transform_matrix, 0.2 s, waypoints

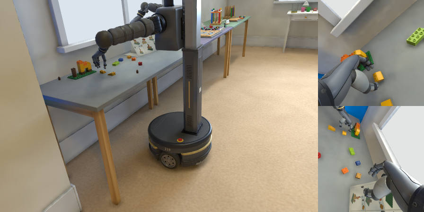R 466 -222 972, 0 0 -100, 70 71 0, 46, tips 15 16 124, 23 77 126, 6 77 125, -10 40 66, -21 40 59. L 494 254 810, 0 0 -100, -99 10 0, 46, tips 15 -16 125, 24 -77 125, 6 -77 125, -10 -40 66, -22 -40 59. Base. Camera -611 1527 1266, 41 -80 -44, -90 -43 -6
right matrix: -0.712 0.702 -0.003 0.466 0.702 0.712 -0.003 -0.222 0.000 -0.004 -1.000 0.972; gripper: 0.046; thumb: 0.015 0.016 0.124; index: 0.023 0.077 0.126; middle: 0.006 0.077 0.125; ring: -0.010 0.040 0.066; little: -0.021 0.040 0.059
left matrix: -0.101 -0.995 0.000 0.494 -0.995 0.101 0.003 0.254 -0.003 0.000 -1.000 0.810; gripper: 0.046; thumb: 0.015 -0.016 0.125; index: 0.024 -0.077 0.125; middle: 0.006 -0.077 0.125; ring: -0.010 -0.040 0.066; little: -0.022 -0.040 0.059
base: 0.000 0.000 0.000

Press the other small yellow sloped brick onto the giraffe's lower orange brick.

right matrix: -0.712 0.702 -0.003 0.466 0.702 0.712 -0.002 -0.222 0.000 -0.004 -1.000 0.972
left matrix: -0.100 -0.995 0.000 0.494 -0.995 0.100 0.003 0.254 -0.003 0.000 -1.000 0.810; ring: -0.010 -0.040 0.065; little: -0.021 -0.040 0.059
